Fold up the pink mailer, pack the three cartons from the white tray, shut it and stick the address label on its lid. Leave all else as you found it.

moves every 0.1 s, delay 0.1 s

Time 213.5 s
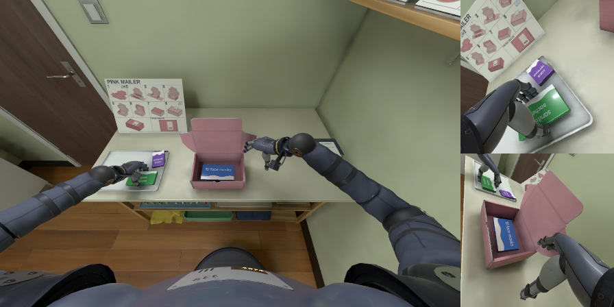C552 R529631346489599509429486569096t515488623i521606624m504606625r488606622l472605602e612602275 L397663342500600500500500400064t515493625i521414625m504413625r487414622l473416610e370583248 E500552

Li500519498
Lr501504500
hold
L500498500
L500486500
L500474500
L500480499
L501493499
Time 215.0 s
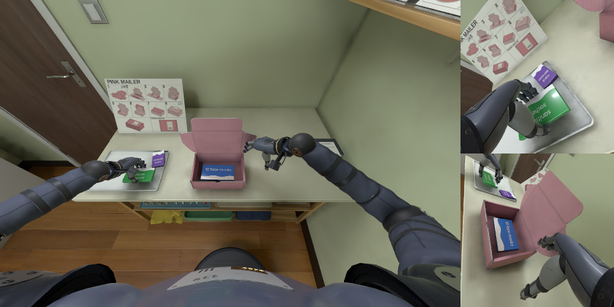C552 R529631346489599509429486569096t515488623i521606624m504606625r488606622l472605602e612602275 L398656341500600500500500400063t516493625i521414625m504414625r488414622l473418610e368579248 E500552

Lt500470495m501507499r500504500
hold
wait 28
Lt502470496i499518498
hold
hold
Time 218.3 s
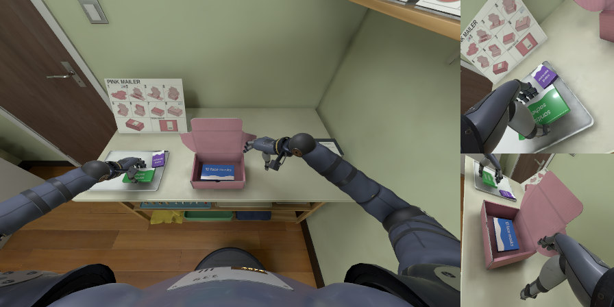C552 R529631346489599509429486569096t515488623i521606624m504606625r488606622l472605602e612602275 L398656341500600500500500400063t515493624i521414625m504414625r488414622l473418610e369579248 E500552

hold
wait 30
Lt500470496
L502495500
L510477501
L520460501
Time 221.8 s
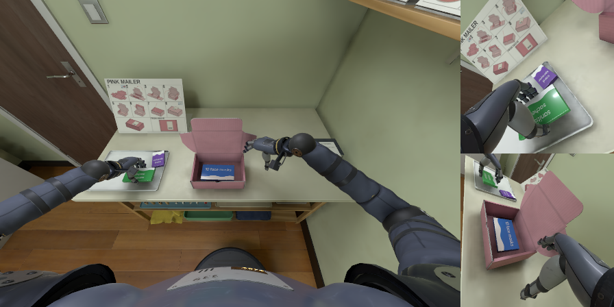C552 R529631346489599509429486569096t515488623i521606624m504606625r488606622l472605602e612602275 L398654341500600500500500400064t515493624i521414625m504414625r488414622l473418610e369578248 E500552

L530461502
L539471502
L547482503
L552490503e515527522
L554495503
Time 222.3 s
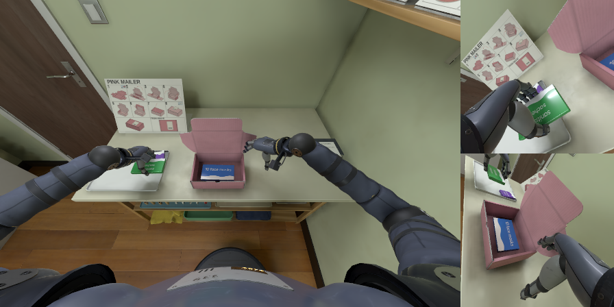C552 R529631346489599509429486569096t515488623i521606624m504606625r488606622l472605602e612602275 L419638343500600500500500400064t515493624i521415625m504414625r488414622l473418610e370580252 E500552

L553497503
L554499502
L554500502
L554501501
L554500501
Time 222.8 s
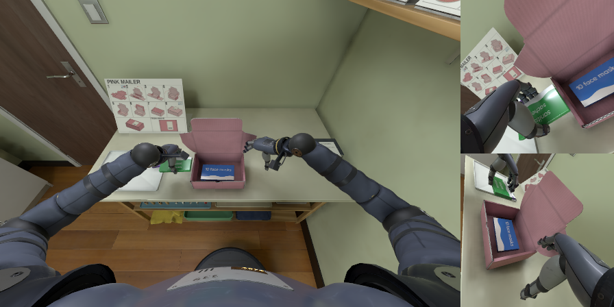C552 R529631346489599509429486569096t515488623i521606624m504606625r488606622l472605602e612602275 L448637344500600500500500400064t515493624i521415625m504414625r488414622l473418610e384598266 E500552

L554500502e539520528
L554500502e541517527
L554500502e543515525
L552502502t502470496m499507500e543513522
L544508504e537510516
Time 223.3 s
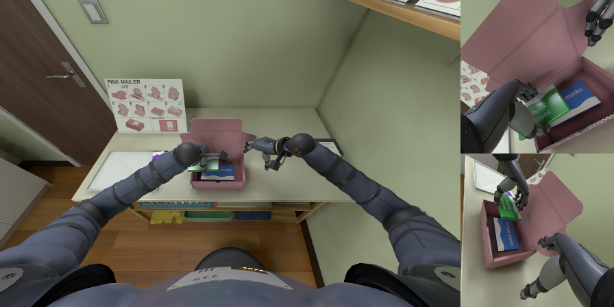C552 R529632346489599509429486569096t515488623i521606624m504606625r488606622l472605602e612602275 L478638345500600500500500400064t515493624i521415625m504414625r488414622l473418610e406609281 E500552

L533517506
L517528507
L504536507
L499534505
L499527502
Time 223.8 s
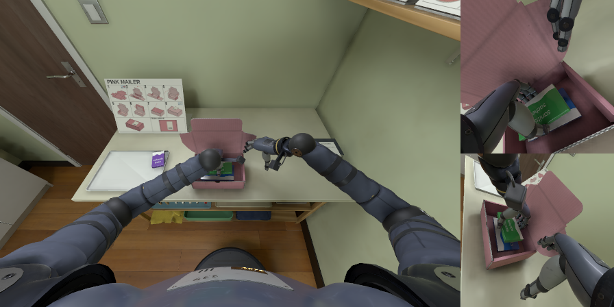C552 R529631346489599509429486569096t515488623i521606624m504606625r488606622l472605602e612602275 L489651349499600499500499400063t515493624i521414625m503414626r488415622l473418610e420614284 E500552

L500521500
L500515500
L499508500
hold
hold
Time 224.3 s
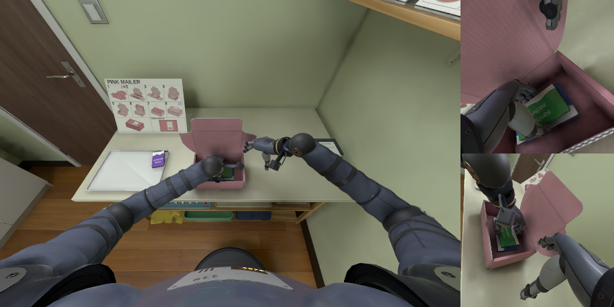C552 R529631346489599509429486569096t515488623i521606624m504606625r488606622l472605602e612602275 L489660349500600500500500400063t515493624i521414625m503414626r488415622l473418610e420616281 E500552

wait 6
Lt501471496i500517499m501507499
Lt500486500i500508500m500503500r500502500
Lt500501500i500499500m499500500r500499500
Lt500501500i500498500m500498500r500498500l500498500
Lt500502500i500497500m500497500r500497500l500496500
Lt500502500i500497500m500496500r500496500l500496500
Lt500507500i500493500m500492500r500493500l500493499
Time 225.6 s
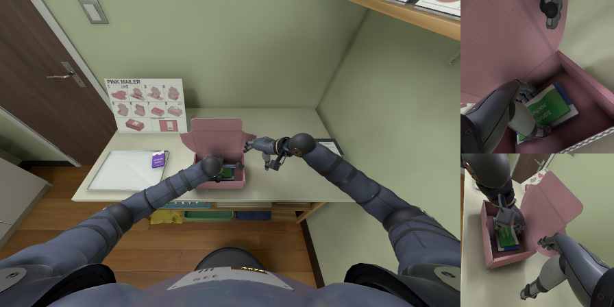C552 R529631346489599509429486569096t515488623i521606624m504606625r488606622l472605602e612602275 L489660349500600500500500400070t515497624i521411625m503412625r487412622l473414609e420617281 E500552

Lt500505500i500495500m500491500l500494498
Lt500502500m501492500l500494498
Lm501499500l499496498
Lm500502500
Lm500503500
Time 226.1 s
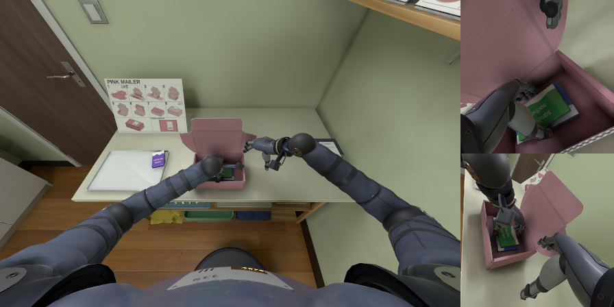C552 R529631346489599509429486569096t515488623i521606624m504606625r488606622l472605602e612602275 L489660349500600500500500400081t515501624i521406625m504403625r487406622l473406607e420617281 E500552

Ll500501501
L500489499e497496505
L500471498l501501501e496492509
L499460494500501500500l500499499e494491508
L496458489500502500500i500501500l500501500e491491506
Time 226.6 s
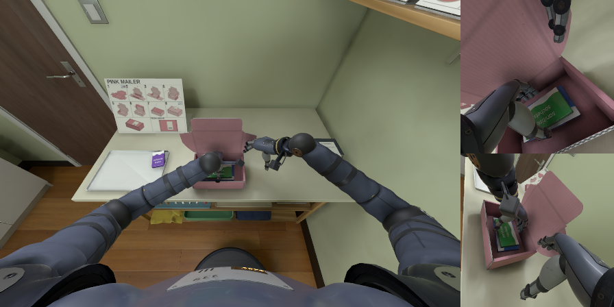C552 R529631346489599509429486569096t515488623i521606624m504606625r488606622l472605602e612602275 L489652348500600500500500400080t515501624i521406625m504405625r487406622l473407608e419615283 E500552

L487468489500507500500t500497500i500502500m500501500r500502500
L475483493500514500500t500487501i500507501m500504500
L465495497499519500500t500495501i500503501m500501500
L460500499499522500500t500487500i500508500m500504500l499496499
L459500500500524500500t500505499i500498499m500501500
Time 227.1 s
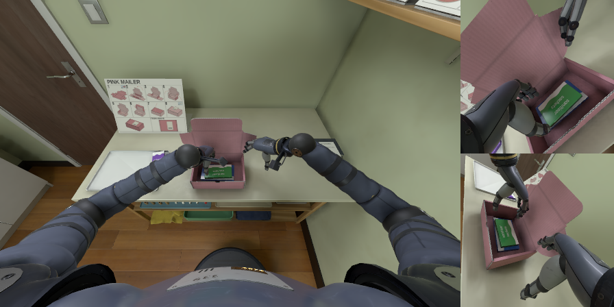C552 R529631346489599509429486569096t515488623i521606624m504606625r488606622l472605602e612602275 L477640344500600500477500403069t515493625i521411626m504408625r487408622l473411609e405608281 E500552

L459500500500524500500
L458499501499524500500
L458500501499524499500i500498500
L458500501500523499500
L458500500500523500500
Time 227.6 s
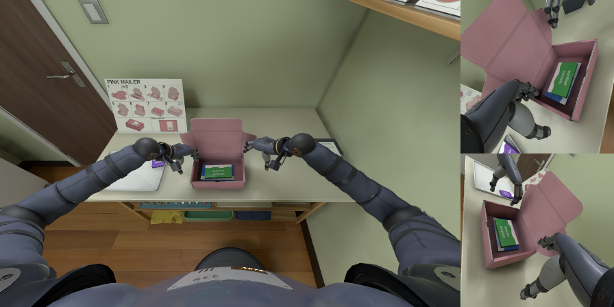C552 R529631346489599509429486569096t515488623i521606624m504606625r488606622l472605602e612602275 L454640344500600500436499423073t515497624i521409625m504409625r487408622l473408608e383592272 E500552

L458500500500523500500
L458500500500524500500
L459500502500523500500
L461501504499522500500
L464503509499519500500
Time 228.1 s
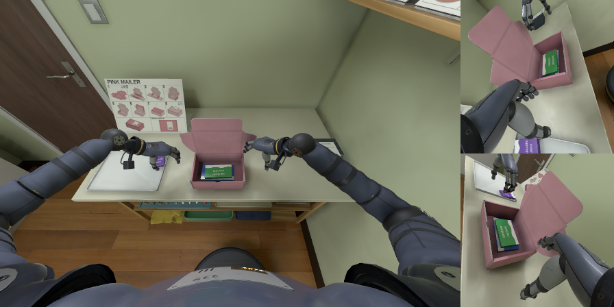C552 R529631346489599509429486569096t515488623i521606624m504606625r488606622l472605602e612602275 L431640345499600500410500457074t515497624i521409625m504409625r487408622l473408608e375582267 E500552

L466505516500515500500
L469508526500510500500
L472512535500505500500
L475514539
L477513538
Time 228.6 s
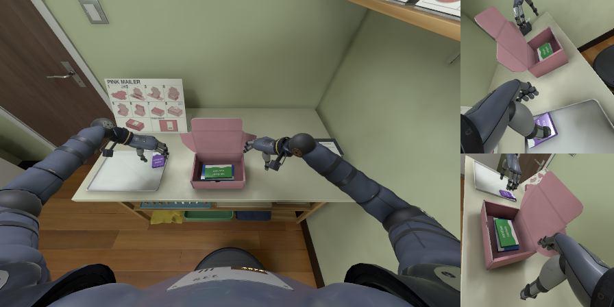C552 R529631346489599509429486569096t515488623i521606624m504606625r488606622l472605602e612602275 L414645358501600500403501476074t515497624i521409625m504409625r487408622l473408608e382585277 E500552

L482511531
L491506516
L497501504
hold
hold
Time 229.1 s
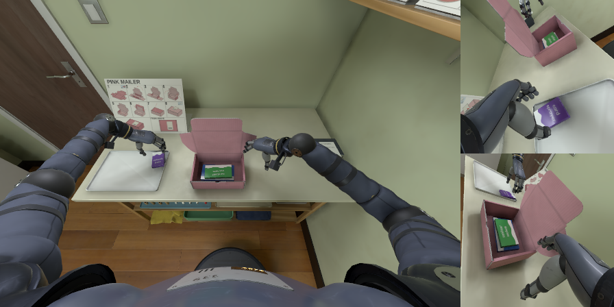C552 R529631346489599509429486569096t515488623i521606624m504606625r488606622l472605602e612602275 L408648368500600500403500476074t515497624i521409625m504409625r487408622l473408608e393586290 E500552

hold
hold
L500501501
hold
hold
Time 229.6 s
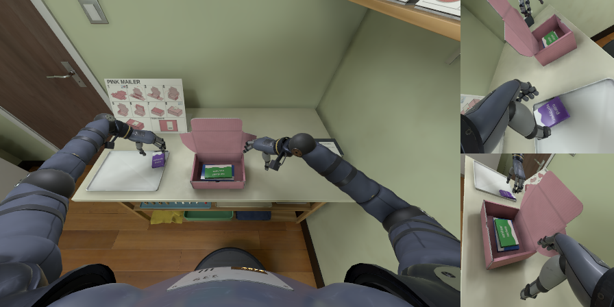C552 R529631346489599509429486569096t515488623i521606624m504606625r488606622l472605602e612602275 L408649369500600500403500476074t515497624i521409625m504409625r487408622l473408608e393586290 E500552

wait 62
L498516500t500501500m500499500
L496530500
L498530500
L498521500
L495511498
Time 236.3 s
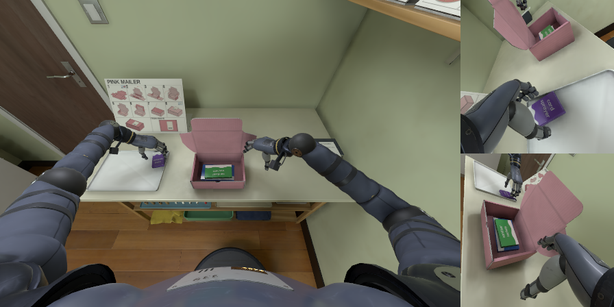C552 R529631346489599509429486569096t515488623i521606624m504606625r488606622l472605602e612602275 L407658369500600500403500476075t515498624i521409625m504408625r487408622l473408608e398588293 E500552

L490502497
L488499497
L490501498
L497506500
L505509501
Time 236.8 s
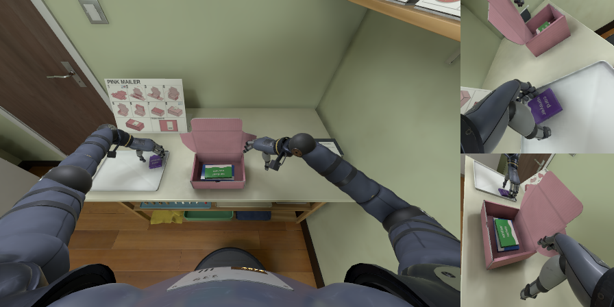C552 R529631346489599509429486569096t515488623i521606624m504606625r488606622l472605602e612602275 L402661368500600500403500476075t515498624i521408625m504408625r487408622l473408608e400588295 E500552

L506507501
hold
hold
Lt500496500i500505500m500504500r500504500l500504501
Lt500488500i500512500m500512500r500511500l500512501
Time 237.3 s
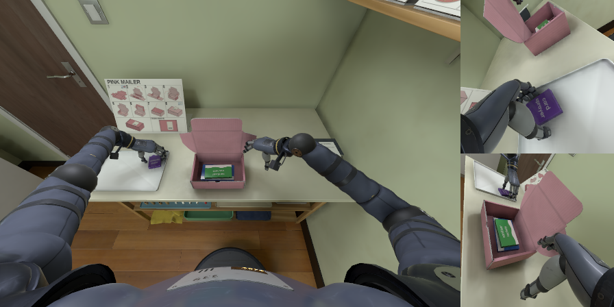C552 R529631346489599509429486569096t515488623i521606624m504606625r488606622l472605602e612602275 L403663368500600500403500476074t515498624i521408625m504409625r487408622l473408608e402589297 E500552

Lt500488500i500512500r500512500l500512501
Lt500489500i500511500m500512500r500512500l499508499
Lt500501500i500501500m500499500r500506500l499502499
Lt500489500i500504500m500501500r500501500
Lt501476497i500509499m500503499r500502499
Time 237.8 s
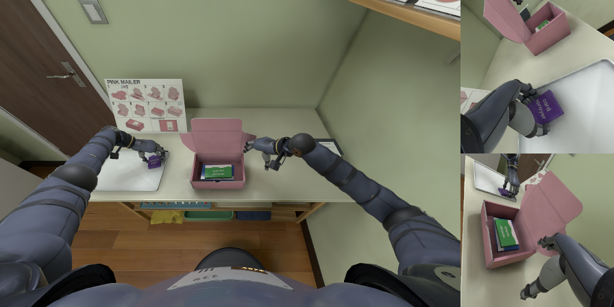C552 R529631346489599509429486569096t515488623i521606624m504606625r488606622l472605602e612602275 L404663368500600500403500476057t515492625i521420625m504420625r487421622l472422609e402589297 E500552

Lt501468495i500514498m500506499r500503499
Lt501471495i500515498m500507499
Lt501470494i500518497m500510498l500502500
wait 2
L500499500
L499487500
